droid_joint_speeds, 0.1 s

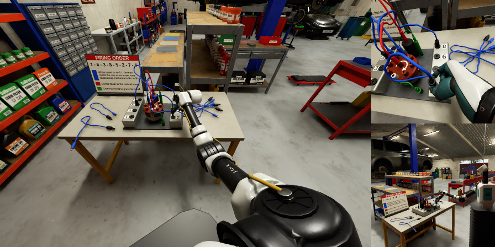R joints 45 15 68 23 -70 53, 689 -308 135, 28 61 -74, 74 -63 -24, 4, tips 9 36 122, 16 66 126, 7 45 63, -10 43 56, -22 42 51. Torso joints 365. Base. Head -30 42. Camera 78 -46 652, 62 -37 -69, -50 -87 1

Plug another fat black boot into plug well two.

[0.00, 0.00, 0.00, 0.00, 0.00, 0.00, 1.00, 0.000, 0.000, 0.000, 0.000, 0.000, 0.000, 0.000, 0.000, 0.000, 0.000, 0.000, 0.000, 0.000, 0.000, 0.000, 0.000, 0.000, 0.000, 0.00, 0.00, 0.00]
